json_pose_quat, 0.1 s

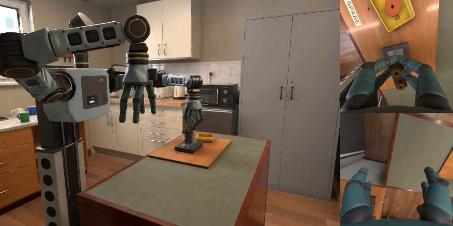R 481 -338 1144, 0 0 -100, 0 100 0, 112, tips 19 -66 131, 19 66 131, -19 66 131, -19 -66 131. L 539 210 989, -1 0 -100, 89 -45 -1, 0, tips 19 7 128, 19 -5 126, -19 -16 132, -19 17 131. Base. Camera 730 -905 1253, -27 95 -18, 96 27 -1
{"right": {"position": [0.481, -0.338, 1.144], "rotation": [0.001, 0.000, -1.000, 0.000], "gripper": 0.112, "thumb": [0.019, -0.066, 0.131], "index": [0.019, 0.066, 0.131], "middle": [-0.019, 0.066, 0.131], "ring": [-0.019, -0.066, 0.131]}, "left": {"position": [0.539, 0.210, 0.989], "rotation": [0.003, -0.852, -0.523, 0.002], "gripper": 0.000, "thumb": [0.019, 0.007, 0.128], "index": [0.019, -0.005, 0.126], "middle": [-0.019, -0.016, 0.132], "ring": [-0.019, 0.017, 0.131]}, "base": [0.000, 0.000, 0.000]}

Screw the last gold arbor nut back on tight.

{"right": {"rotation": [0.001, 0.000, -1.000, -0.001]}, "left": {"position": [0.548, 0.202, 0.990], "rotation": [0.004, -0.972, -0.234, 0.002], "thumb": [0.019, -0.006, 0.120], "index": [0.019, 0.014, 0.113], "middle": [-0.019, 0.020, 0.110], "ring": [-0.019, -0.019, 0.110]}}
